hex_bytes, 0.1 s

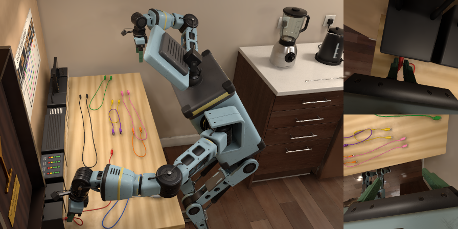R -145 899 1777, 0 100 0, -22 0 98, 110. L -346 1134 839, -33 94 -7, -22 0 98, 15. Base. Camera 1184, 3 59 80, 100 -5 0

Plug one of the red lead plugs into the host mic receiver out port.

800800800800800800000800800800800800800CB67FB7FF801
